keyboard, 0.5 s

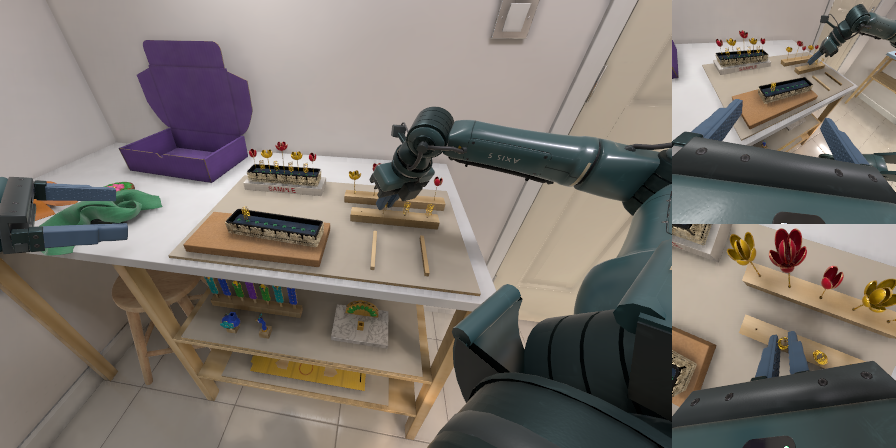R 111 326 514, -18 89 42, 91 0 41, 13. L -317 213 312, 71 38 59, 63 0 -77, 110. Base. Head -35 37. Camera 1185, 0 60 80, 100 0 0

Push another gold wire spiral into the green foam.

R> a40 r46 s10 e1 x3
